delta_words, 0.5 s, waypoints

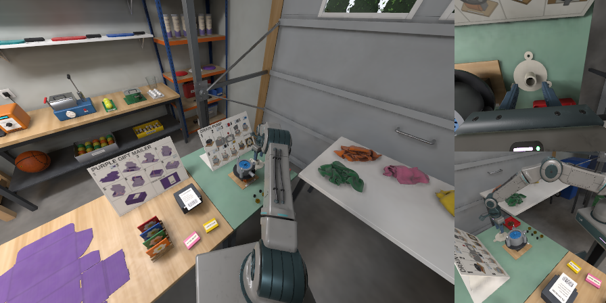R 217 744 750, 0 100 0, 78 0 62, 48. Base. Camera 822, 0 68 73, 100 0 0

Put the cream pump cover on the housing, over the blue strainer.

R down 52 tipaway 0 B500500500
